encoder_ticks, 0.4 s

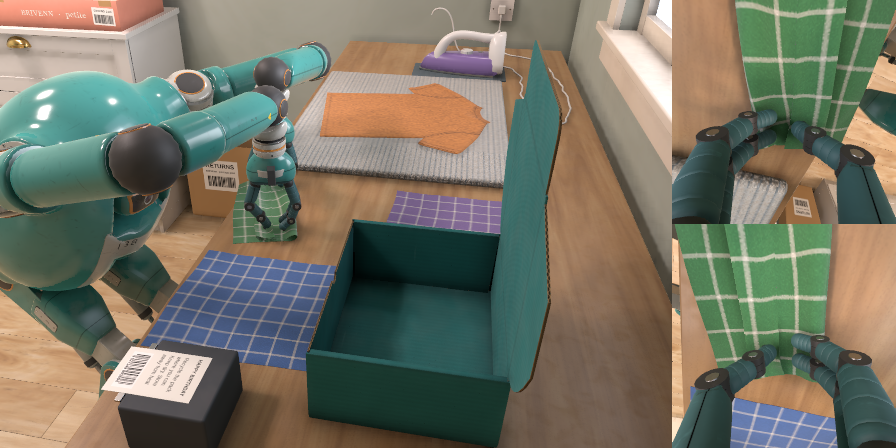R joints 144 38 -85 103 108 -83 62, 430 57 783, 0 1 -100, 85 53 0, 15, tips 0 -16 146, 12 15 147, -12 15 147. L joints 102 87 -40 144 -67 99 -64, 337 216 782, -5 0 -100, -86 -51 4, 14, tips 0 16 145, 12 -15 146, -12 -15 146. Torso joints 228. Base. Camera 953 -783 1382, -36 77 -53, 91 42 0
3681,2484,1082,3218,3278,1104,2753,15,0,-16,146,12,15,147,-12,15,147,3209,3039,1594,3681,1283,3175,1315,14,0,16,145,12,-15,146,-12,-15,146,228,0,0,2048

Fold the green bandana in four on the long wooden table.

3674,2482,1074,3221,3271,1113,2755,15,0,-17,146,12,15,146,-12,16,147,3085,2982,1724,3685,1253,3238,1346,15,0,17,145,12,-16,147,-12,-15,146,231,0,0,2048
